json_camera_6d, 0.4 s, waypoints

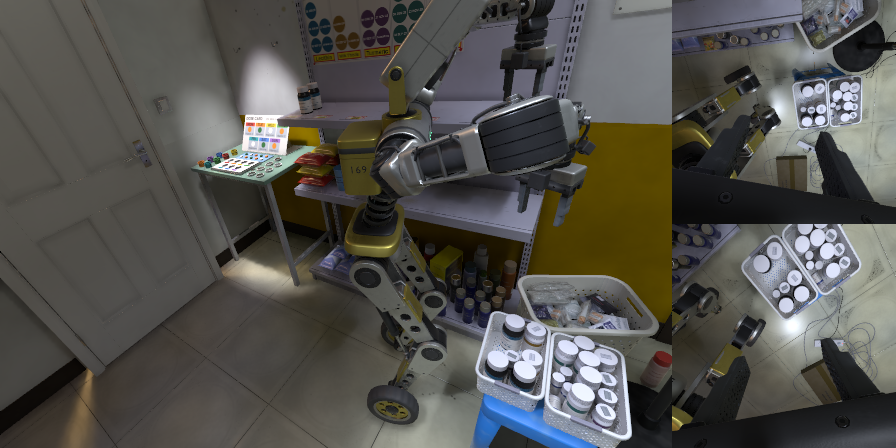R 456 -24 706, 15 83 53, 52 39 -76, 70. L 494 -338 845, 15 83 53, 57 37 -74, 64. Base. Camera 1448, -15 -83 -53
{"right": {"position": [0.456, -0.024, 0.706], "rotation": [0.840, -0.390, 0.378, 0.522, 0.390, -0.759], "gripper": 0.070}, "left": {"position": [0.494, -0.338, 0.845], "rotation": [0.809, -0.413, 0.418, 0.568, 0.368, -0.736], "gripper": 0.064}, "base": [0.000, 0.000, 0.000]}

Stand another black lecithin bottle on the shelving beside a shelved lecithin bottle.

{"right": {"position": [0.482, 0.109, 0.766], "rotation": [0.896, -0.345, 0.281, 0.418, 0.437, -0.796], "gripper": 0.070}, "left": {"position": [0.494, -0.338, 0.845], "rotation": [0.809, -0.413, 0.418, 0.568, 0.368, -0.736], "gripper": 0.064}, "base": [0.000, 0.000, 0.000]}
